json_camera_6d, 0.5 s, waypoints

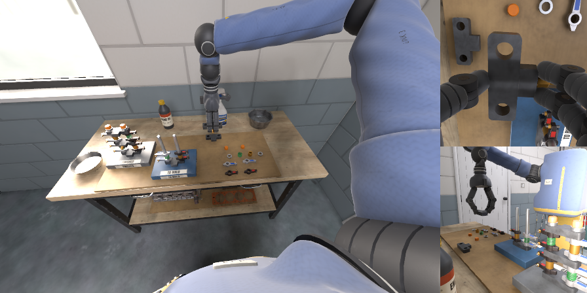R -38 -110 740, 0 70 72, 9 72 -69, 46, tips 0 -36 176, 15 33 178, -15 33 178. Base. Head -15 45. Camera 656, 0 -70 -72
{"arm": {"position": [-0.038, -0.110, 0.740], "rotation": [0.996, -0.061, 0.065, 0.089, 0.716, -0.692], "gripper": 0.046, "thumb": [0.000, -0.036, 0.176], "index": [0.015, 0.033, 0.178], "middle": [-0.015, 0.033, 0.178]}, "base": [0.000, 0.000, 0.000], "head": [-0.264, 0.792]}

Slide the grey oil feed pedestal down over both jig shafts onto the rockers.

{"arm": {"position": [-0.150, -0.085, 0.621], "rotation": [0.996, -0.060, 0.068, 0.090, 0.711, -0.697], "gripper": 0.031, "thumb": [0.000, -0.016, 0.171], "index": [0.015, 0.018, 0.174], "middle": [-0.015, 0.018, 0.174]}, "base": [0.000, 0.000, 0.000], "head": [-0.263, 0.792]}
